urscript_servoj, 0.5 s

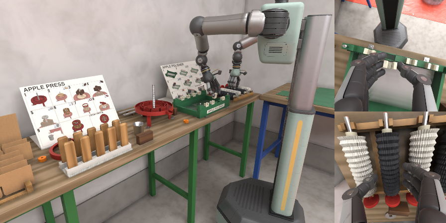R joints 95 93 -123 117 -64 -13 42, 313 -485 71, -1 0 -100, 36 93 0, 57, tips 0 -38 145, 23 36 147, 0 36 147, -23 36 147. L joints 92 -4 -116 83 -68 30 76, 371 -53 112, -44 5 -90, 18 98 -3, 27, tips 0 23 145, 23 -17 146, 0 -22 147, -23 -18 146. Torso joints 829. Base. Camera 41 1343 499, 41 -85 -34, -90 -43 -1
servoj([1.6573, 1.6217, -2.1534, 2.0344, -1.1254, -0.2193, 0.7329]) # right
rq_move(140) # right
set_thumb([0.000, -0.038, 0.145]) # right
set_index([0.023, 0.036, 0.147]) # right
set_middle([0.000, 0.036, 0.147]) # right
set_ring([-0.023, 0.036, 0.147]) # right
servoj([1.5973, -0.0744, -2.0271, 1.4508, -1.1944, 0.5292, 1.3286]) # left
rq_move(201) # left
set_thumb([0.000, 0.023, 0.145]) # left
set_index([0.023, -0.017, 0.146]) # left
set_middle([0.000, -0.022, 0.147]) # left
set_ring([-0.023, -0.018, 0.146]) # left
set_torso([0.829])
set_base([0.000, 0.000, 0.0000])

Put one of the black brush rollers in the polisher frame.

servoj([1.6039, 1.5805, -2.1906, 1.9936, -1.0280, -0.2299, 0.7206]) # right
rq_move(172) # right
set_thumb([0.000, -0.029, 0.145]) # right
set_index([0.023, 0.027, 0.147]) # right
set_middle([0.000, 0.027, 0.147]) # right
set_ring([-0.023, 0.027, 0.147]) # right
rq_move(231) # left
set_thumb([0.000, 0.020, 0.144]) # left
set_index([0.023, -0.018, 0.147]) # left
set_middle([0.000, -0.016, 0.146]) # left
set_ring([-0.023, -0.019, 0.146]) # left
set_base([0.000, 0.000, -0.0003])
